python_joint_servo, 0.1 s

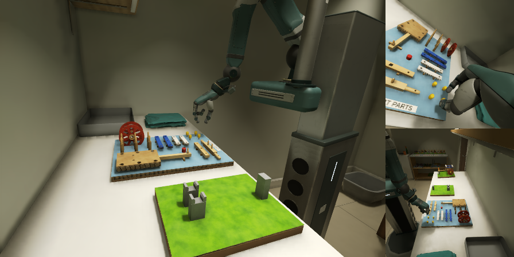R joints -58 31 144 -32 0, 254 339 104, 0 0 -100, 53 85 0, 10, tips 15 29 124, 16 65 125, 6 44 75. Torso joints 708. Base. Camera -427 809 326, 81 -50 -30, -52 -86 5
arm.servo_j([-1.013, 0.545, 2.510, -0.560, -0.001])
arm.gripper.move(0.010)
arm.move_thumb(0.015, 0.029, 0.124)
arm.move_index(0.016, 0.065, 0.125)
arm.move_middle(0.006, 0.044, 0.075)
torso.move(0.708)
base.move(0.000, 0.000, 0.000)

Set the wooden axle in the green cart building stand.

arm.servo_j([-1.161, 0.574, 2.509, -0.594, 0.010])
arm.gripper.move(0.011)
